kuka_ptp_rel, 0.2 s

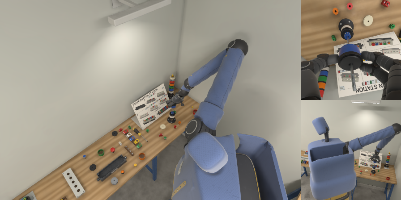R joints 36 125 -92 126 -16 -14 51, 248 -804 1046, 31 -21 -93, 79 60 13, 48, tips 0 -39 163, 15 32 160, -15 32 159. Torso joints 894. Base. Camera 220 346 2386, 14 -65 -75, -98 -19 -1

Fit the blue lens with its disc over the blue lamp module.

PTP_REL {A1 0.71, A2 -2.88, A3 -3.00, A4 -1.45, A5 2.15, A6 -1.83, A7 -1.18}
GRIP(33.2)
SET_torso({t1 -1.1})
